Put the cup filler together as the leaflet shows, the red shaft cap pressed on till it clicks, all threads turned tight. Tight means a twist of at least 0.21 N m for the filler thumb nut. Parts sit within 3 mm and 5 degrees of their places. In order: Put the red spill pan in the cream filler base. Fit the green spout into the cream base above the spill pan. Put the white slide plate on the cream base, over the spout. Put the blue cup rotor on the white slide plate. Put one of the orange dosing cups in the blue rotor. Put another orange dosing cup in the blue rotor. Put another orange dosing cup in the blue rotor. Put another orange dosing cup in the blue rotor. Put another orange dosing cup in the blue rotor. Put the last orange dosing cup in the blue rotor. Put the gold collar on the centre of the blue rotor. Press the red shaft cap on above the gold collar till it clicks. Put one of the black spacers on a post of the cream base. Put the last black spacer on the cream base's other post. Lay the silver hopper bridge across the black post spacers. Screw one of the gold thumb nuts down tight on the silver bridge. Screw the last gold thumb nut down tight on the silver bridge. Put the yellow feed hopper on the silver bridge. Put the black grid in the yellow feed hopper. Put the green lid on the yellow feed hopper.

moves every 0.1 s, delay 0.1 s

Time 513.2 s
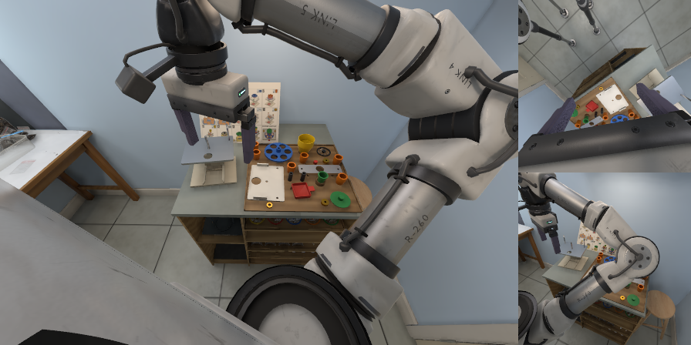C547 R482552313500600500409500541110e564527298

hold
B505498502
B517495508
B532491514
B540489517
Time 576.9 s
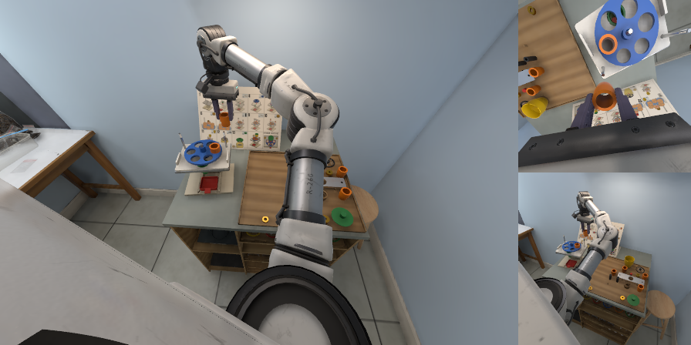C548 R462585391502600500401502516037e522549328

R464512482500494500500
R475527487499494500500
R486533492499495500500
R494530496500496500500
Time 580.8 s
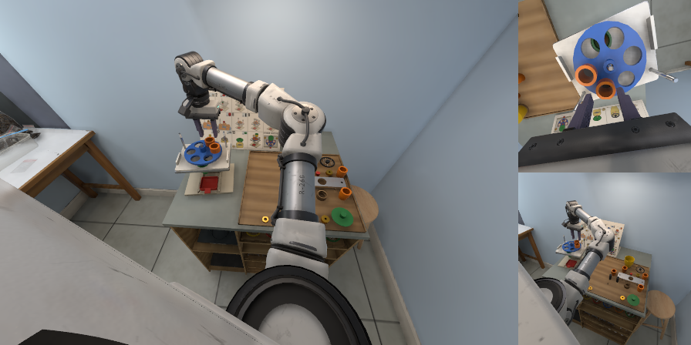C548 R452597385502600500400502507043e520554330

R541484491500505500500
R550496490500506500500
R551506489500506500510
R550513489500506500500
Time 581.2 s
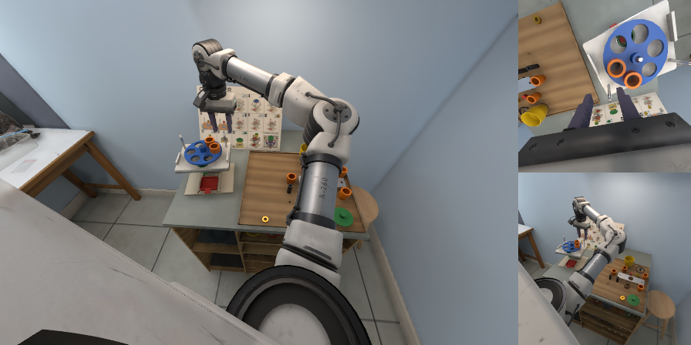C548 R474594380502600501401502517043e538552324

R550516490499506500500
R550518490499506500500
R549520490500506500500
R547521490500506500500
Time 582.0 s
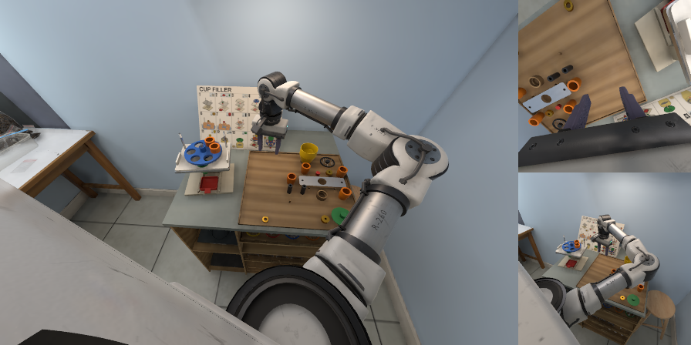C548 R515613372501600500406501534053e570561305

R542530491500506500500
R539531492500506500500
R533531493500505500500
R524530495500505500500
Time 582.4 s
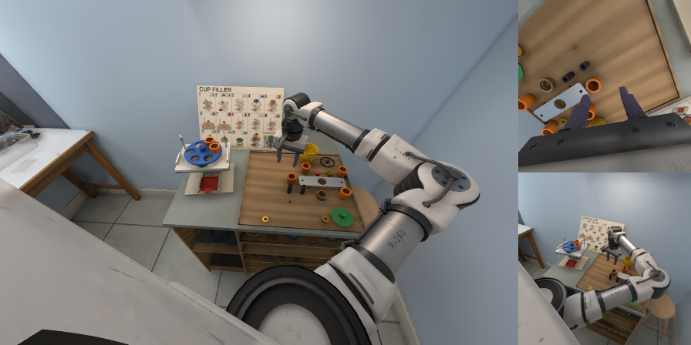C548 R530627368501600500409501541053e579568295

R515527497
R507522499500502500500
R502515500
R500507500
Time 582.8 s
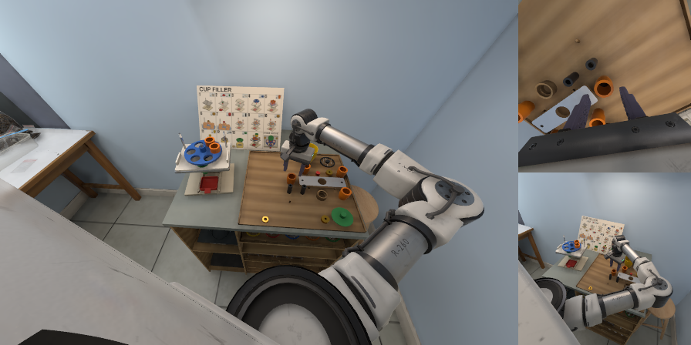C548 R533635368501600500410501544053e581573292

R500502500
R500500500
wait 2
R500506499500500499500
R500512498
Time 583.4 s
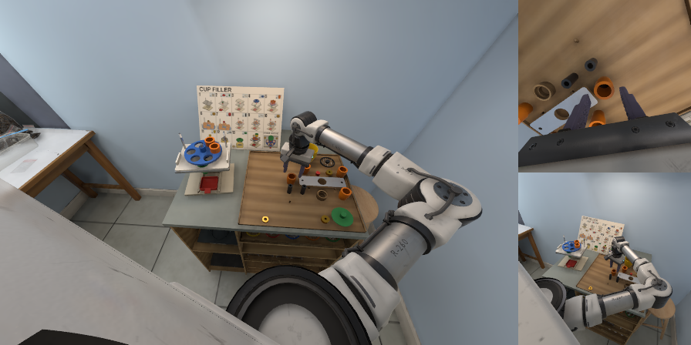C548 R533636368501600500410501544053e581573292

R500515499
R500515500
R500512500
R500508500
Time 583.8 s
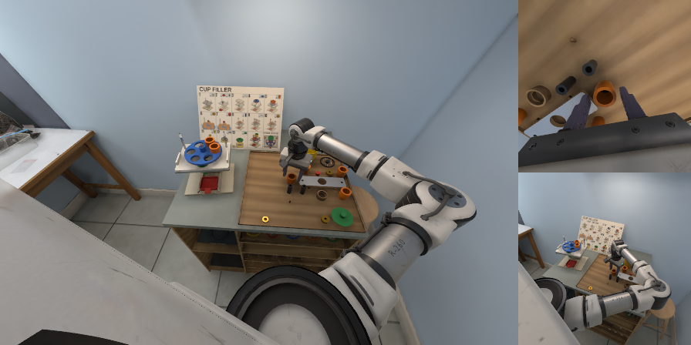C548 R533642367501600500410501544053e582576292

R500504500
hold
hold
R500500500500500500477
hold
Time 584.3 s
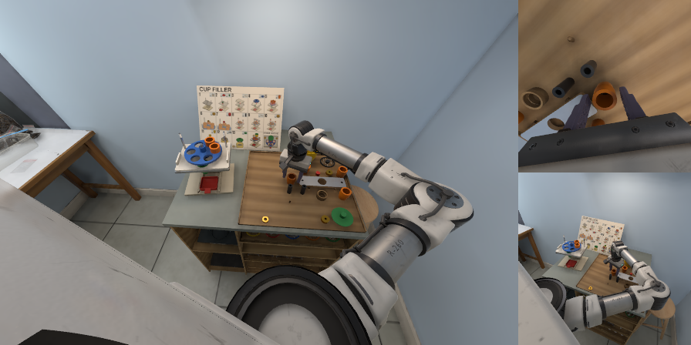C548 R533643367502600500410501544053e581577293

hold
hold
hold
hold
hold
R500500500500500500490
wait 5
R500493500
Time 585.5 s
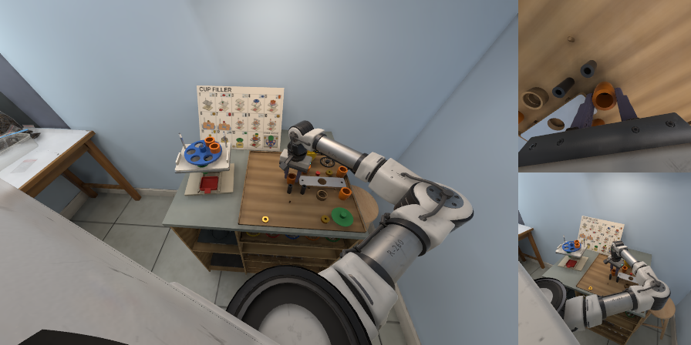C548 R533643367502600500410501544037e581577293

R498484500
R492477499e497492504
R484473499500499500500
R475470499500498500500
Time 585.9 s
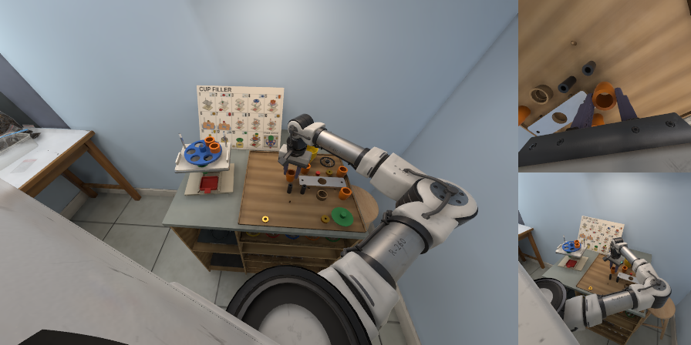C548 R530634367501600500410501543037e581573294

R468467499500498500500
R462466499500498500500
R460466499499498500500
R458467499500498500500
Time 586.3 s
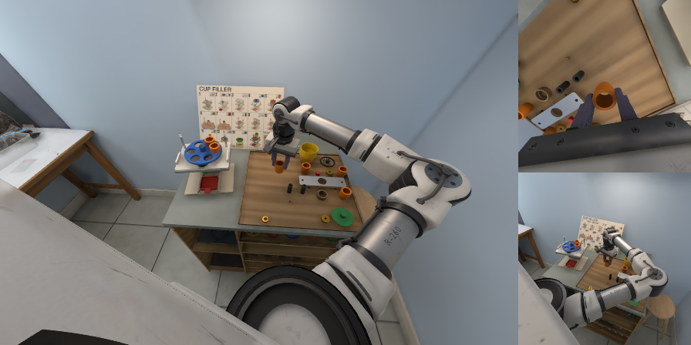C548 R514619367502600500409502541037e574565301

R457468499500498500500
R456470498500498500500
R456470499500498501500
R455472499500498501500
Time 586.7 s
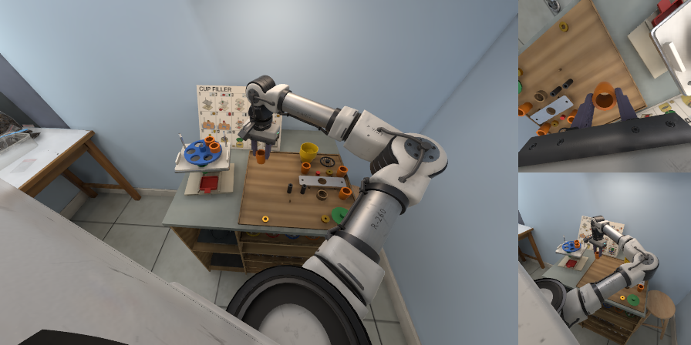C548 R496606366502600500408501538037e564557310

R454473499500498500500
R453475499500498500500
R452477498500497500500
R451480498
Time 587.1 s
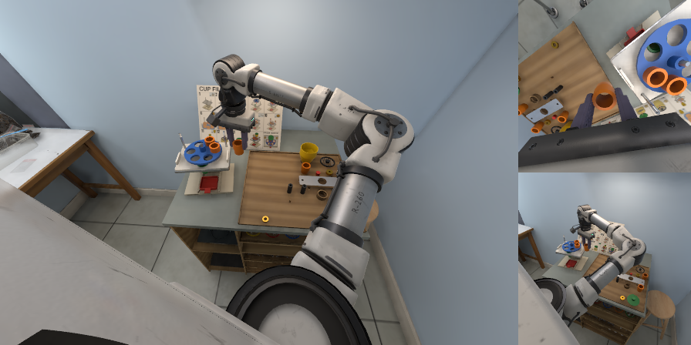C548 R476595366502600500406502535037e550551318

R450485499501498501500
R453495499501498501500
R459505499500498500500
R472515499
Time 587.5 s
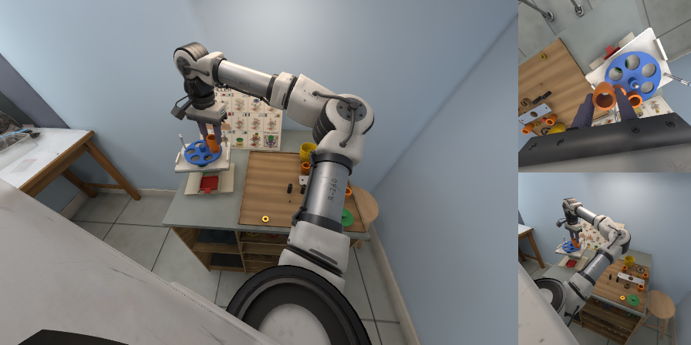C548 R454593365502600501405501532037e534549325

R484522500500499500500
R494521500
R498514500
R500507500
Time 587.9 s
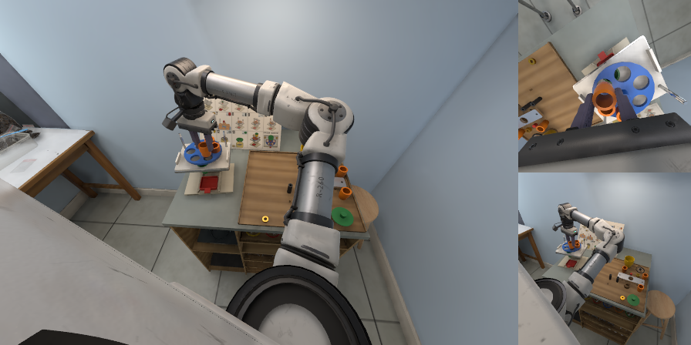C548 R451601365502600501405501531037e531552327

R500503500
hold
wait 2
R501501500
R501503500
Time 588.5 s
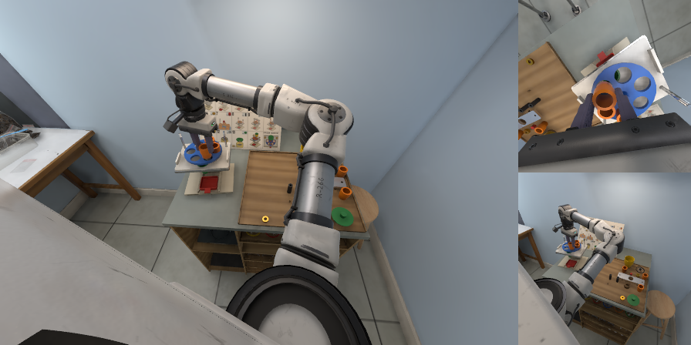C548 R451601365502600501405501531037e531553327

R501504501
R501503501
R500503500
R500504500
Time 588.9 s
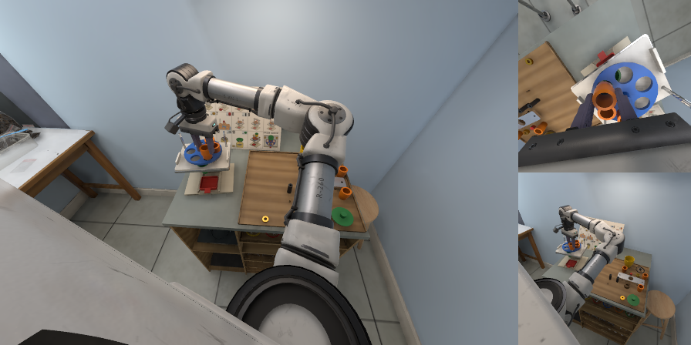C548 R452602366502600501405501531037e532553327

R500504500
R500505500
R500506500
R500506500
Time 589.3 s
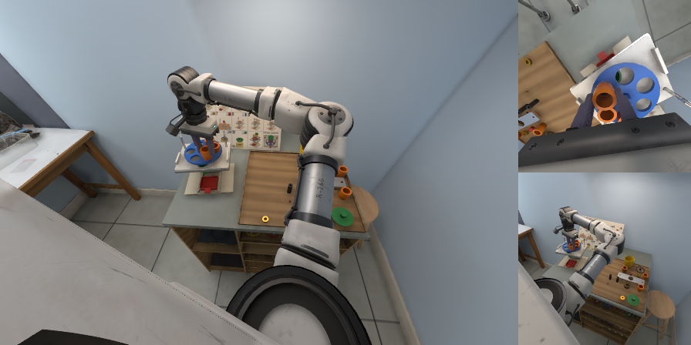C548 R452605366502600501405501531037e532554327

R500506500
R500506500
R500506500
R500505500
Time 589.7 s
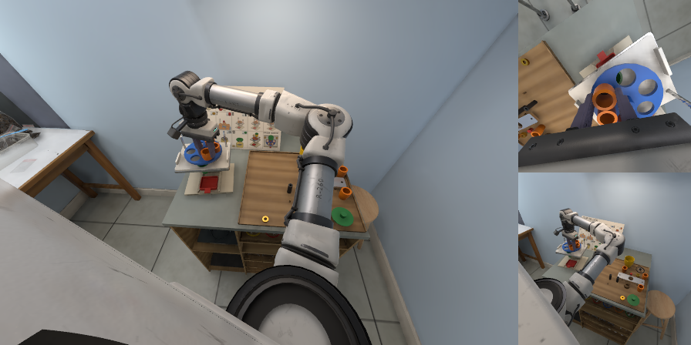C548 R452607366502600501405501531037e532556328

R500504500
hold
R500501500
hold
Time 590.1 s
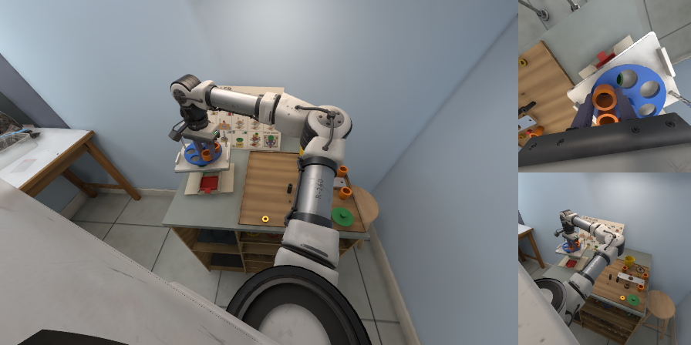C548 R452608366501600501405501531037e532556328

hold
R500501500500500500510
R500501500500500500506
hold
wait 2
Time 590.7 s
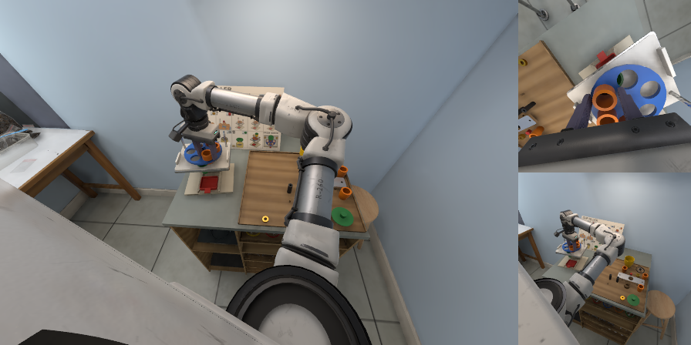C548 R452609366501600501405501531043e532556328

R500499500
R500496500
R500488500
R501479500
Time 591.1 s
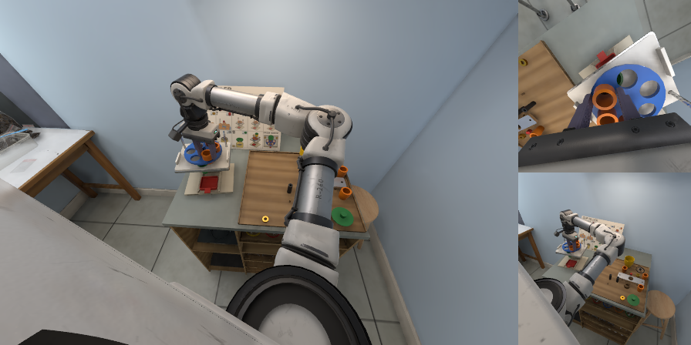C548 R452605366501600501405501531043e532555328

R504471500
R513473502500502500500
R531485506500504500500
R545498509500505500500
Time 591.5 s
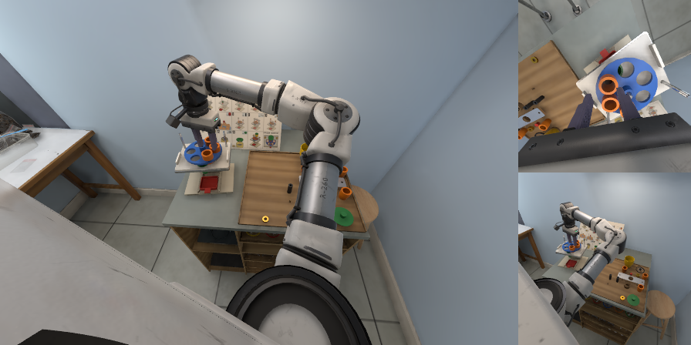C548 R458597367501600501406501534043e536551325

R551506510500505500500
R551510509500505500500
R550512509499506500500
R550514509499506500510
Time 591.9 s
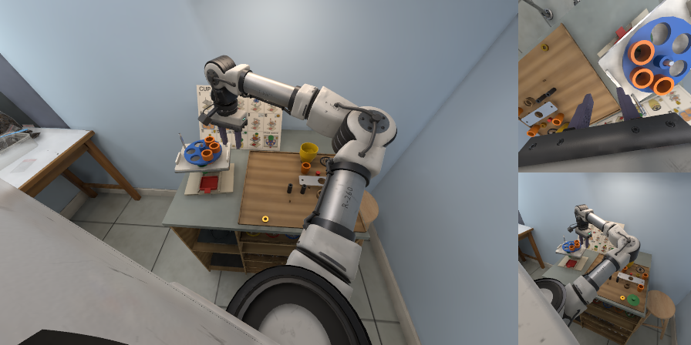C548 R482601371501600500410501543043e551554318

R550515509500505500500
R549515509500505500500
R549515509500506500500
R549516509500506499500
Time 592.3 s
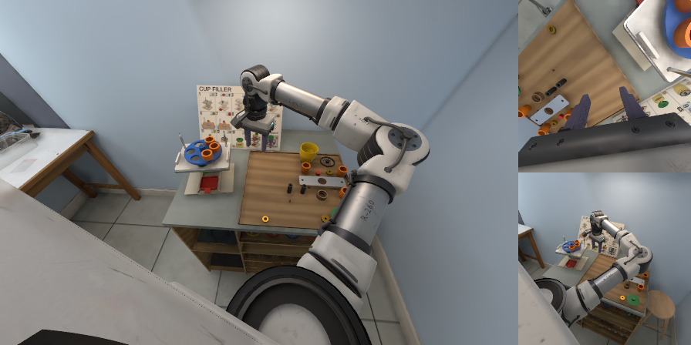C548 R501607374501600500413501549053e563558310

R549518509500506499500
R548518509500505500500
R548519509500505500500
R548520509500506500500
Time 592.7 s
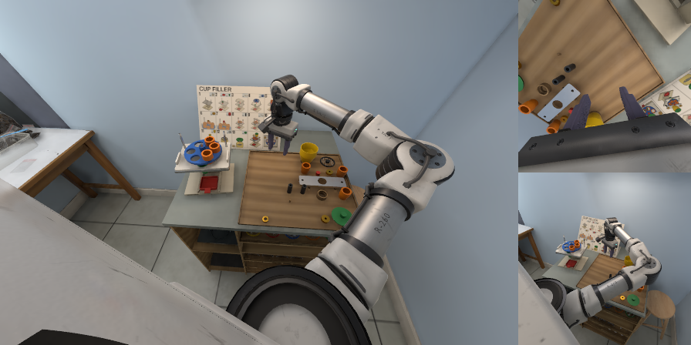C548 R524616378501600499417501556053e571563304

R548521509500506500500
R546522508500505500500
R543523508501505499500
R538523507501505499500
